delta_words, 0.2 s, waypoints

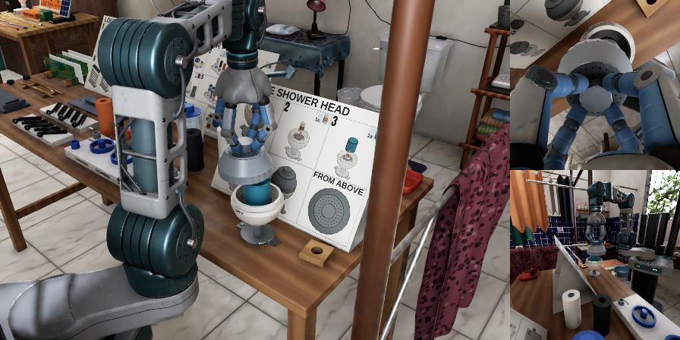R -28 434 863, 0 100 0, -50 0 -86, 32, tips 0 -24 156, 25 0 157, 0 28 157, -26 0 157. Base. Camera 1446, -1 51 86, 100 2 0

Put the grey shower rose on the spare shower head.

R right 11 down 2 near 7 ccw 3 close 15t500528484i460500472m500457471r542500471 B500500500
